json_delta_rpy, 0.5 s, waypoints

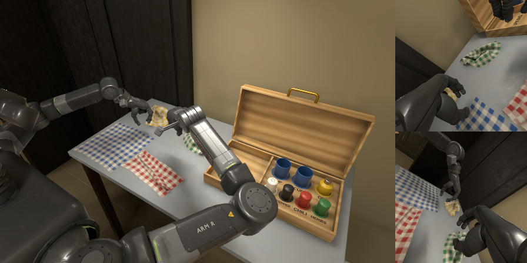R 543 14 188, 27 22 -94, 45 83 32, 29, tips 15 25 124, 24 69 125, 6 69 125, -10 40 66, -21 39 60. L 581 241 118, 0 0 -100, -91 43 0, 30, tips 15 -24 124, 24 -69 126, 6 -70 126, -10 -41 66, -22 -39 59. Base. Camera 0 -440 724, 66 43 -62, 54 -84 -1

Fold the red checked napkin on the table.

{"right": {"position": {"x": -68.1, "y": -37.7, "z": -66.3}, "rotation": {"roll": -13.0, "pitch": 15.8, "yaw": 16.3}, "thumb": {"thumb_x": 0.0, "thumb_y": 0.1, "thumb_z": 0.0}, "index": {"index_x": -0.1, "index_y": 0.4, "index_z": 0.7}, "little": {"little_x": 0.3, "little_y": -0.1, "little_z": -0.6}}, "left": {"position": {"x": 0.1, "y": 0.1, "z": -0.2}, "rotation": {"roll": 0.0, "pitch": 0.1, "yaw": 0.0}, "grip": 0.32, "thumb": {"thumb_x": -0.2, "thumb_y": 0.4, "thumb_z": 0.5}, "index": {"index_x": 0.1, "index_y": -0.4, "index_z": 0.2}, "middle": {"middle_x": 0.0, "middle_y": -0.1, "middle_z": 0.0}, "ring": {"ring_x": 0.0, "ring_y": 0.0, "ring_z": 0.2}, "little": {"little_x": 0.5, "little_y": -0.5, "little_z": -0.6}}, "base": {"forward": 0.1, "left": 0.0, "turn_left": 0.0}}
